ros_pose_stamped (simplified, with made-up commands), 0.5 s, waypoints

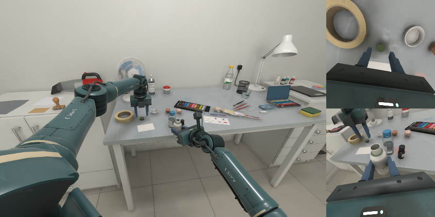R 551 301 64, 39 85 -35, 91 -41 0, 35. L 576 558 44, 9 11 -99, 76 -65 0, 50. Camera 102 54 457, 70 52 -48, 59 -80 0
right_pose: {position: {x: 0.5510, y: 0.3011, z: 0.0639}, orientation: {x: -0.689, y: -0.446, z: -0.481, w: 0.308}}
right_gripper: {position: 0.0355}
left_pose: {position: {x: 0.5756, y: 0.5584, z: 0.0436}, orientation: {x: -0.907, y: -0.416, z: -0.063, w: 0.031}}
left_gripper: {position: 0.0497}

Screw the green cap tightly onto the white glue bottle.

right_pose: {position: {x: 0.5512, y: 0.3012, z: 0.0636}, orientation: {x: -0.689, y: -0.446, z: -0.481, w: 0.308}}
right_gripper: {position: 0.0268}
left_pose: {position: {x: 0.5794, y: 0.5645, z: 0.0153}, orientation: {x: -0.907, y: -0.415, z: -0.063, w: 0.031}}
left_gripper: {position: 0.0154}
